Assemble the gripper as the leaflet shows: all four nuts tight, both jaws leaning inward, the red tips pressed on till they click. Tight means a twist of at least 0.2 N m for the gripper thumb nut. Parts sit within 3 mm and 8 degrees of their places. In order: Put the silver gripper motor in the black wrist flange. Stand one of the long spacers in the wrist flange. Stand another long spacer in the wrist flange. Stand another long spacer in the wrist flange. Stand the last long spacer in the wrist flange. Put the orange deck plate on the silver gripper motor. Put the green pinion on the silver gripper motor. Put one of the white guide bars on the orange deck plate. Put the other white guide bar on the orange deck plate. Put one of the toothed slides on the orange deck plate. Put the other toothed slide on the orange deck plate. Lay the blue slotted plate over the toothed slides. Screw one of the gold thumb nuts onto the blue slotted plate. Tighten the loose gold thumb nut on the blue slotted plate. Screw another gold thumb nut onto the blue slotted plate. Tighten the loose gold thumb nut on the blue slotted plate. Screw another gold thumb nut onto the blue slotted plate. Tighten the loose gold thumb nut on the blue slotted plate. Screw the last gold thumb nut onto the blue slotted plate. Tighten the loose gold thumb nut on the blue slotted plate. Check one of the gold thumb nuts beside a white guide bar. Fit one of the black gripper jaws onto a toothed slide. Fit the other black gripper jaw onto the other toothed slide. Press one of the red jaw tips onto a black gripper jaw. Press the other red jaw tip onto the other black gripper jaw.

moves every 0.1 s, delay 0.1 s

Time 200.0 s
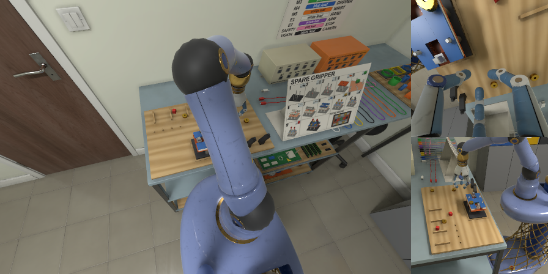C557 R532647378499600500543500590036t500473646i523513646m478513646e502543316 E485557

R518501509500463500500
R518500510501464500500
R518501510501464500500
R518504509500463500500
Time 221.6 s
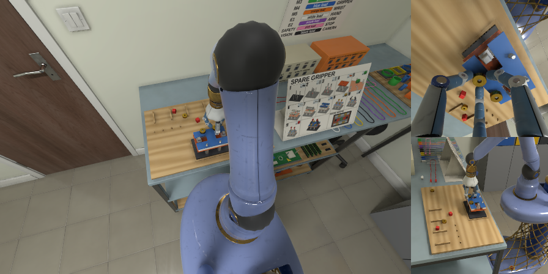C557 R512653363500600500421500439029t500478647i520511647m481511647e516533305 E485557

hold
Rt500503500i498499500m502499500
Rt500505500i496498500m504498500
Rt500506500i496498500m504497500
Rt500501500i496497500m505497500
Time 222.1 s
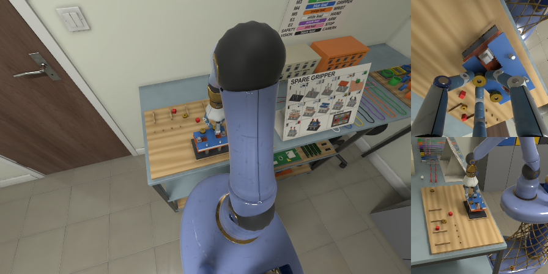C557 R512653363500600500421500439023t500481647i517510647m483510647e516533305 E485557

R500500500i496497500m501500500
Rt500505498i496498498m505497498
Rt500512495i490495494m511493494
Rt500513495i488493493m514492493
R500500500500502500500t500512495m513492493
R500500500500514500500
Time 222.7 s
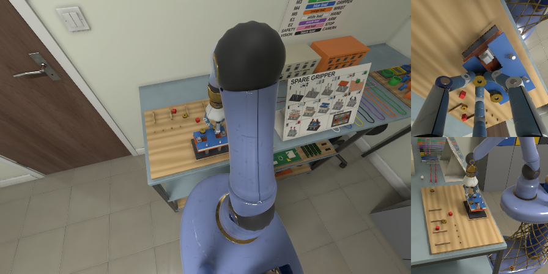C557 R512653364500600500420500440019t500483647i515509646m485509647e516533305 E485557

R500500500500528500500
R500500500500541500500m512491493
R500500500500551500500t500512495i486493493m513489492
R500500500500555500500t500514494i484492492m515488491e487502498
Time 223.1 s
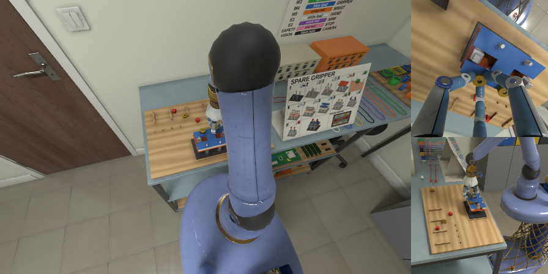C557 R512653364500600500400500495019t500483647i516509646m485510647e513534304 E485557

R499500500500555500500t500515493i482491490m517487489
R499500500500555500500
R500500500500554501500
R500499500500555501500e486503498
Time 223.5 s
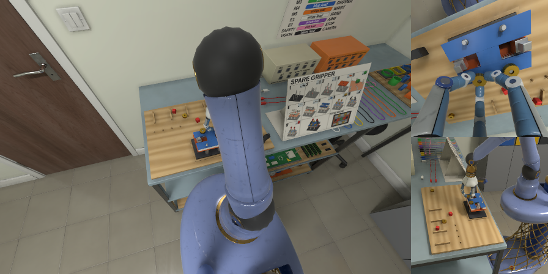C557 R512653364500600500429500571019t500483647i515509646m485510647e508535304 E485557

R500500500500556500500
R500500500500555500500
R500499500500555500500
R500500500500555500500e481507498
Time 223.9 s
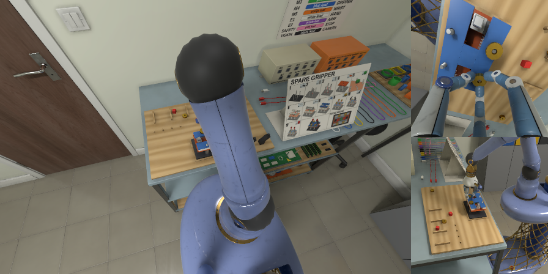C557 R512653364500600500506500600019t500483647i515509646m485510647e501537303 E485557

R500500500500555500500
R500500500500556500500i483492491m516487490
R500500500500555500500
R500500500500555500500e476512498
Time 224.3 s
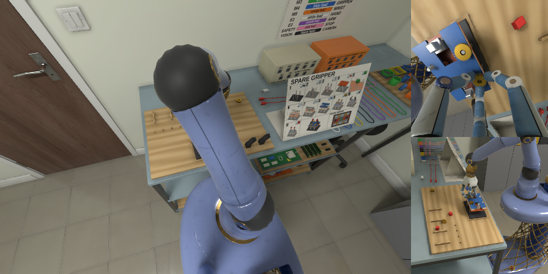C557 R512653364500600500579500562019t500483647i515509646m485509647e493540302 E485557

R500500500500555500500
R500500500500555499500
R500500499500555500500
R500500499500555500500e476518499
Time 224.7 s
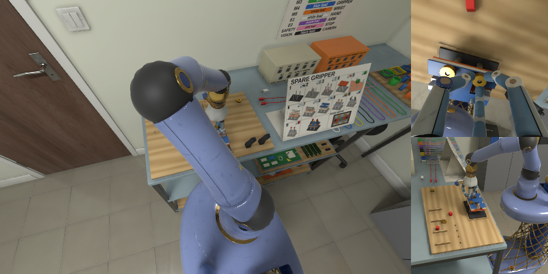C557 R512653364500600500598500482019t500483647i515509646m485509647e483547302 E485557

R500500499500555500500
R500500499500555500500
R500500499499554500500i483491490m516486489
R500500499499554500500e479523502
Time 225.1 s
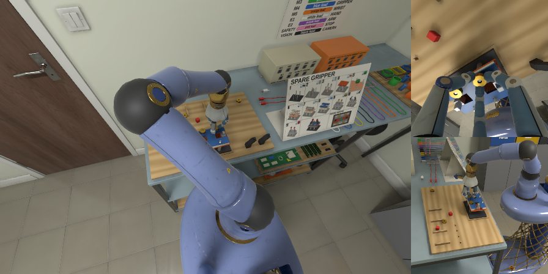C557 R512653364500600500553500415019t500483647i515509646m485509647e473555302 E485557

R500500499500555499500
R500500500500556499500
R500500500500553500500
R500500500500545500500
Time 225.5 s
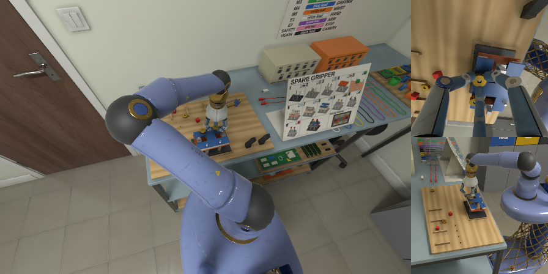C557 R513653364501600500473501404019t500483647i515509646m485509646e465565302 E485557

R500500500499536500500e491515502
R500499500499520501500
hold
Rt500511495i488495494m510489493
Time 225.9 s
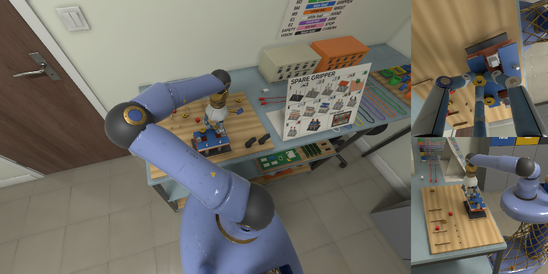C557 R513653364500600500442500418019t500483647i515509646m485509646e463568303 E485557

hold
Rt500508496i491496496m508492495
R499500500t500503499i497498499m503497499
Rt500499500i501500500m500501500
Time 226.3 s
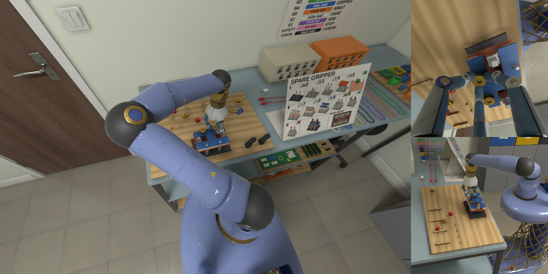C557 R513653364500600500443500418021t500481647i516509647m484509647e463568303 E485557

Ri501500500m499501500
R500500500t500499500i501501500m499501500
Rt500498500i501501500m498501500
Rt500497499i503502499m497502499
Ri502501499
Rm499501500
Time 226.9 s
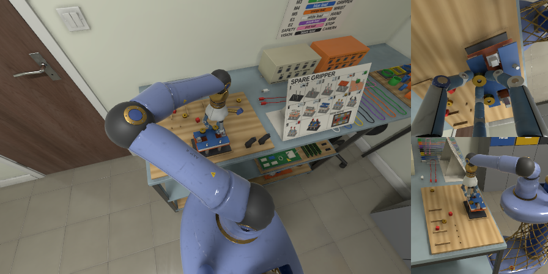C557 R513653364500600500443500418029t500477647i519511646m481511646e464568303 E485557

hold
R500499500500498500500i500500501
R500497500500487500500
R500496500500473500500
R500497500500459500500e508485496
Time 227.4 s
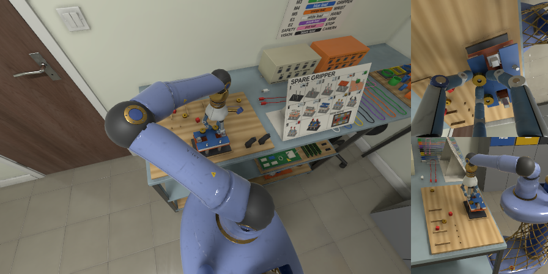C557 R513652364500600500454500411029t500477646i519511647m481511647e465565303 E485557

R500498500501450500500
R500499500501446500500
R501500499500445500500
R501500500500445500500e516481499
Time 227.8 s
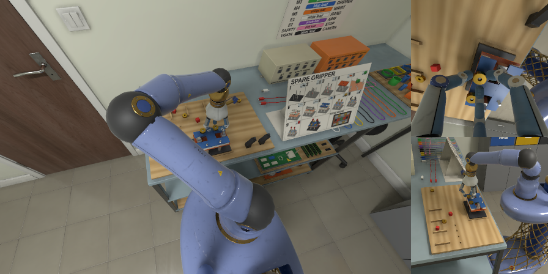C557 R512652364500600500528500404029t500477646i519511647m481511647e472556302 E485557

R500499500500446500500
R500499500500446500500
R500500500501446500500
R500500500501446500500
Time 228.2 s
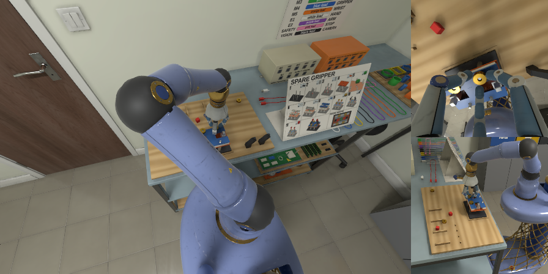C557 R513652364500600500590499456029t500477646i519511647m481511647e481548301 E485557

R500499500500447500500e521485500
R500499500500446500500
R500500500500445500500
R500500500500446500500
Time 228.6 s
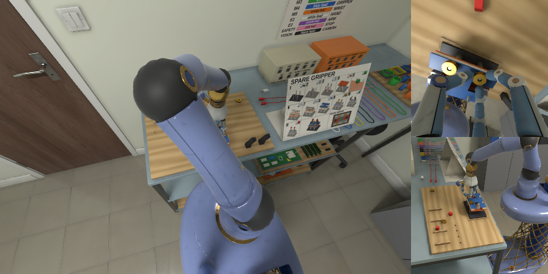C557 R512652364500600500593500536029t500477646i519511647m481511647e491541301 E485557

R500499500500446500500e520490502
R500499500500446500500
R500500500500445500500
R501500500500446500500
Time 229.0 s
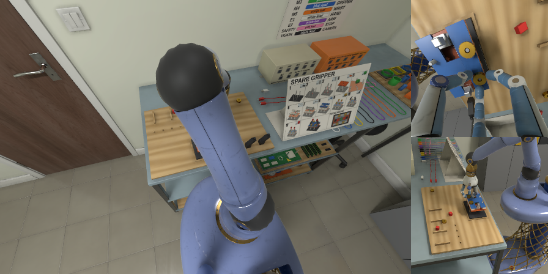C557 R512652364501600500536500593029t500477646i519511647m481511647e500537302 E485557

R500499500500447500500
R500499500500447500500e513497502
R500500500500445500500
R500500500499445500500
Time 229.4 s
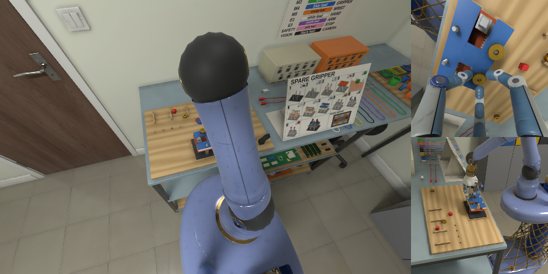C557 R512652364500600500457500590029t500477646i519511647m481511647e506535303 E485557

R500500500499446500500
R500500500500446500500
R500499500500446500500
R500499500500446500500
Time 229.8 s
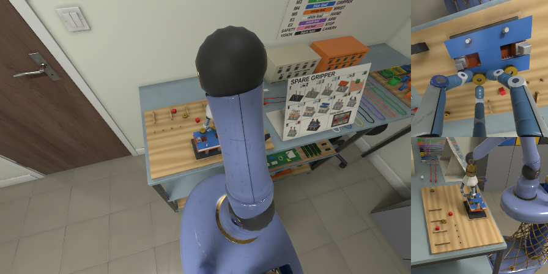C557 R512652364500600500404500529029t500477646i519511647m481511647e512534304 E485557

R500500500500446500500e508499501
R500500500500447500500
R500500500500448500500
R501503500500455500500
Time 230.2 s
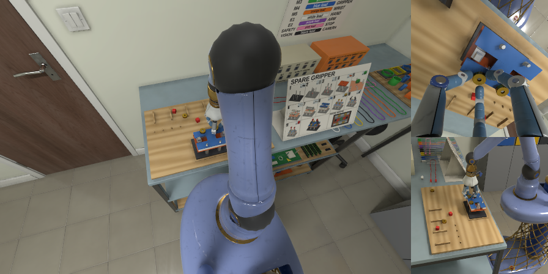C557 R512652364500600500414500450029t500477646i519511647m481511647e516533304 E485557

R500505500500466500500
R500504500500481500500
R500501500500493500500
hold
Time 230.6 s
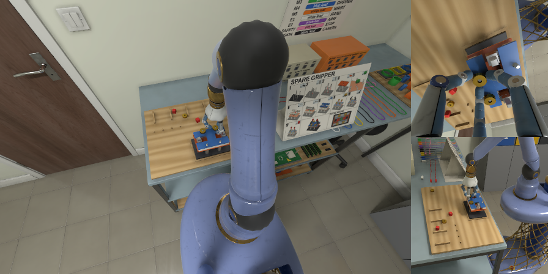C557 R512653364500600500442500418029t500477646i519511647m481511647e518533306 E485557

hold
Rt500502500i497498500m502498500
Rt500505500i495497500m504497500
Rm504497500
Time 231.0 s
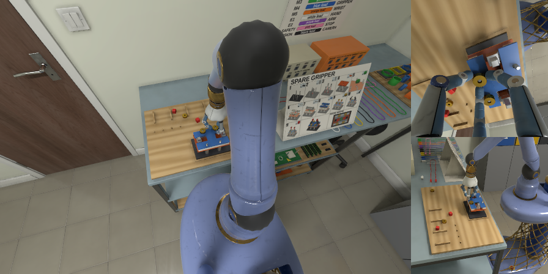C557 R512653364500600500443500418025t500479646i517510647m482510647e518533306 E485557

Rt500505500i499500500m505498500
Rt500501499i497498498m502499499
Rt500506497i490494495m508496496
Rt500510495i485491492m513492492
Rm512493493
R500500500500503500500
